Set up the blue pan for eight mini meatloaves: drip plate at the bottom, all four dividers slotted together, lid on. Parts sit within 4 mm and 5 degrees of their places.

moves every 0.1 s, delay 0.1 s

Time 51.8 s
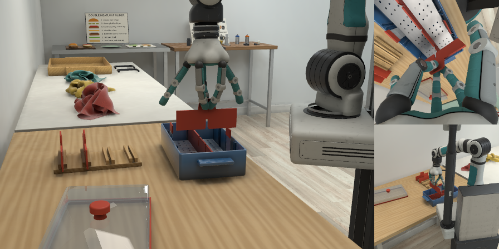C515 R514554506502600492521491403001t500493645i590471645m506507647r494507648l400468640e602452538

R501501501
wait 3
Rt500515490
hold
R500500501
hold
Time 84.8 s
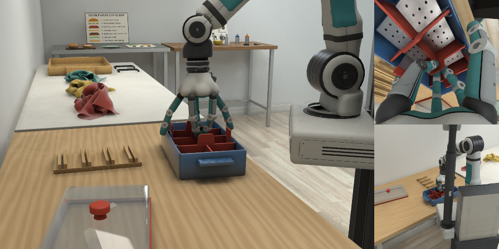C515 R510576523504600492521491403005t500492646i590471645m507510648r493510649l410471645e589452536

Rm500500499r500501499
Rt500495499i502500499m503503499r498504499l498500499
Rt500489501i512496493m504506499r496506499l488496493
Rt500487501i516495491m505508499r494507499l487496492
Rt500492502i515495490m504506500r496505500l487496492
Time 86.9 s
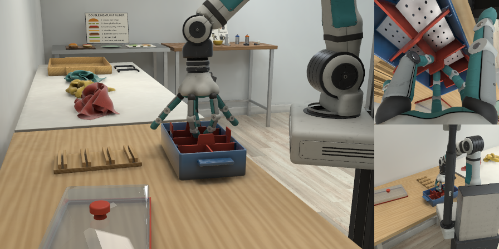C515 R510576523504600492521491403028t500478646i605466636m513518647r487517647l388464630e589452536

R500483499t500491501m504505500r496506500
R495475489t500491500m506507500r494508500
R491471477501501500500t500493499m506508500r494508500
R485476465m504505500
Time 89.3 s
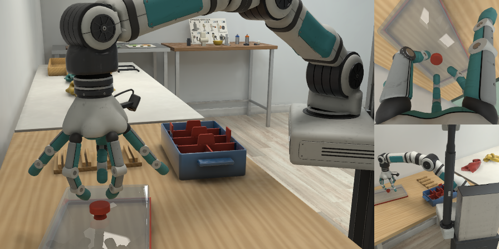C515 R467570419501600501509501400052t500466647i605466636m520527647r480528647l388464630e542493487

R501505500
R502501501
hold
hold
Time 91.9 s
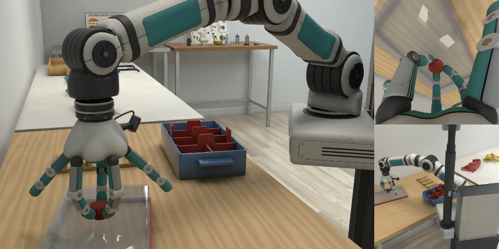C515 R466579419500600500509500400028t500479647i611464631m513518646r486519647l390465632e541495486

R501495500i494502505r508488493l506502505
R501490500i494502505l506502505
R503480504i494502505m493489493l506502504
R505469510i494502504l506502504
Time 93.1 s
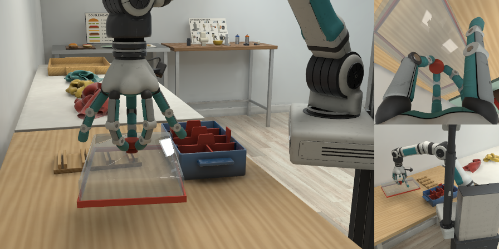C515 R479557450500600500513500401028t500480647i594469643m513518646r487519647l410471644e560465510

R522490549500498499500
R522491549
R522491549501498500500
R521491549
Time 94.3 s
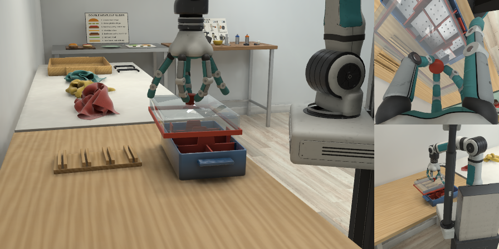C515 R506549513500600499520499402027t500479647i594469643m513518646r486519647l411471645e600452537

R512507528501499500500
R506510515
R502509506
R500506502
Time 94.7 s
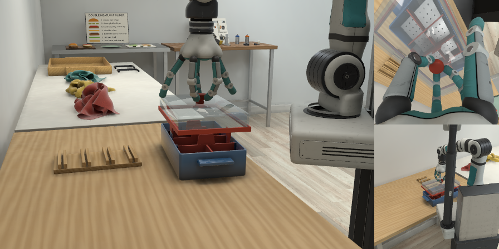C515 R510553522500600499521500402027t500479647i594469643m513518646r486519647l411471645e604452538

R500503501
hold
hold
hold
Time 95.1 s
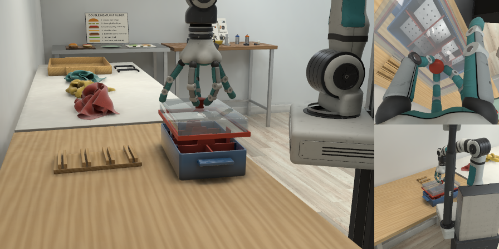C515 R510555523500600500521500402027t500479647i594469643m513518646r486519647l411471645e603452537

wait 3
R502503501501500500500
R502508501
R501511501501500500500
R500510501
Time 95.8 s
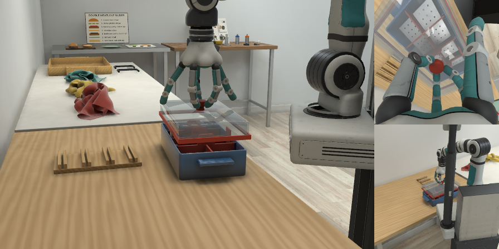C515 R511557523500600501521501402027t500479647i594469643m513518646r486519647l411471645e602452537

R501508501
R501506501
R501505501
R501504501
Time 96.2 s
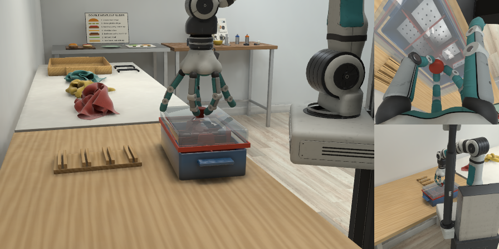C515 R511562523500600502521502402027t500479647i594469643m513518646r486519647l411471645e599452537

R501503501
R501503501
R501502501
R501501501
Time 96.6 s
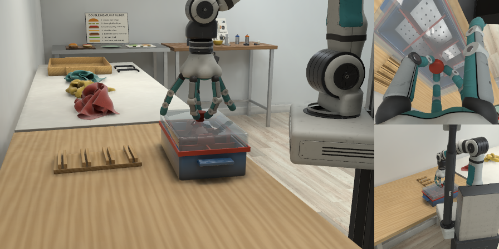C515 R511564523500600502521502402027t500479647i594469643m513518646r486519647l411471645e598452537

hold
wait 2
R501499501t500508496i503499498m496495497r504493496
Rt500501500i501500500m500499500r500499500
Rt500499500m500501500r500501500
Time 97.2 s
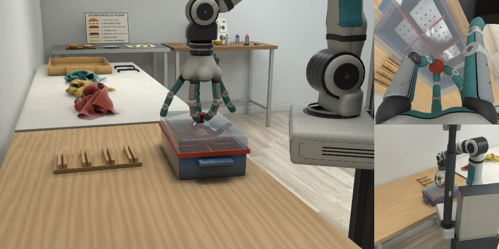C515 R511565523500600502521502402028t500479647i594469644m513518646r486519647l411471645e598452537

Rm500501500
Rt500499499m500501499r500500499
Rt500499499m501501499r499501499l498500499
Rt500494500i504499497m503504500r497504500l494498497
Rt500491500i510497493m505506500r495506500l487496492
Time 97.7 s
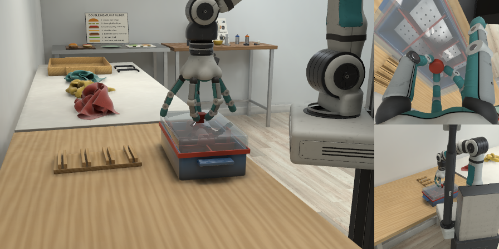C515 R511564523500600502521502402033t500476647i595469643m514520646r485521646l410471645e598452537

Rt500490500i513496490m506508501r494508500l484495489
Rt500490500i512496490m507509501r494508500l485495489
Ri509497493m504506500r497505500
Rm502503500l493498495
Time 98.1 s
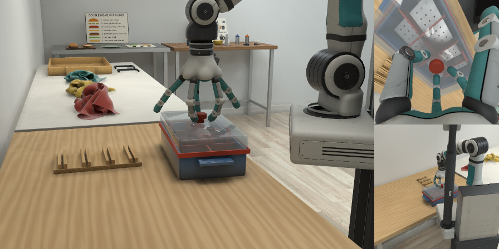C515 R511564523500600502521502402058t500463647i609465632m522530647r478530647l391465633e598452537

Ri503499497
Rl498499498
hold
Rl498499498
hold
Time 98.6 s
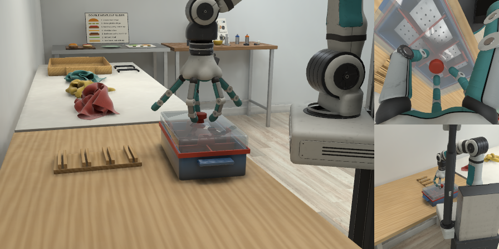C515 R511565523500600502521502402059t500462647i612464629m522531647r478531647l389464631e598452537

hold
hold
R500500501
hold
hold
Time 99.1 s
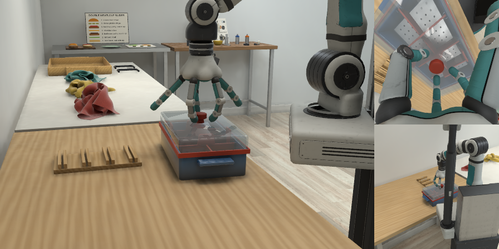C515 R510565523500600502521502402059t500462647i612464629m522531647r478531647l387463629e598452537

hold
R500492501t500497500m502503500r498503500
R500483501t500494500m504505500r496506500
R501470501t500491500m506508500r494508500
R501461501t500489500m507509500r493509500
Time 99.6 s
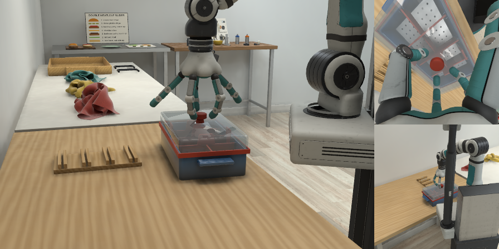C515 R510561523500600502521502402065t500459647i612464629m524533647r476533647l387463629e599452537

R501457501t500489500m507509500r493509500
R501459501499500500500t500490500m506509500r494509500
R501468501
R500479501499500499500
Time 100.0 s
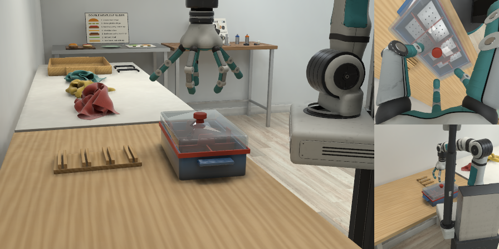C515 R511542523499600501521501402095t500444647i612464629m532545647r468545647l387463629e608452538

R500490501r499501500
hold
hold
hold
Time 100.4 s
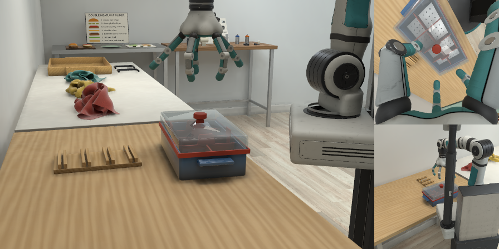C515 R510538523500600500521500402099t500443647i612464629m534547647r466547647l387463629e608452538

hold
hold
hold
hold
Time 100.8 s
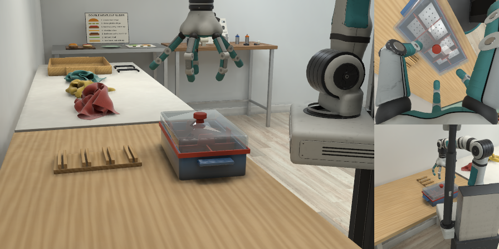C515 R511539523500600500521500402099t500443647i612464629m534547647r466547647l387463629e608452538

hold
hold
hold
hold
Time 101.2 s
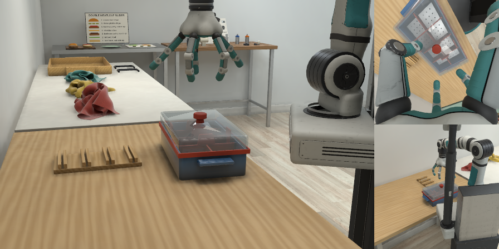C515 R511539523500600500521500402099t500443647i612464629m534547647r466547647l387463629e608452538

done
